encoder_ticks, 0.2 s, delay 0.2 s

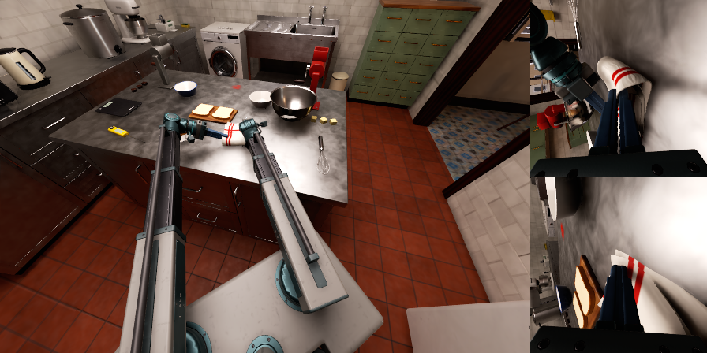R joints 12 85 86 -11 -34 -75, 796 -354 19, 78 -28 -55, -52 20 -83, 0. L joints -13 190 190 64 -96 1, 736 -212 46, -31 -84 -44, 8 44 -89, 2. Torso joints 562. Camera 26 -37 606, 54 -31 -78, -49 -87 0
2183,85,86,1918,1657,1189,0,1895,190,190,2772,954,2062,2,562

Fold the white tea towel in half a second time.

2183,87,87,1922,1644,1185,0,1895,186,186,2757,954,1937,0,561
